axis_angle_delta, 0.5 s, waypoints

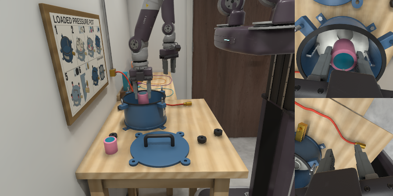R 348 -242 1015, 1 0 -100, -79 -61 -1, 42. L 479 7 967, -1 0 -100, 100 -2 -1, 46. Base. Camera 396 800 1243, 8 -94 -34, -100 -6 -7

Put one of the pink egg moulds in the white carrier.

right position: 0.0 0.1 0.0; rotation: -0.26 -0.09 0.96 0.4
left position: 0.0 0.1 -6.0; rotation: -0.51 -0.85 -0.14 0.7; gripper: 3.7
base: 0.0 0.0 0.0
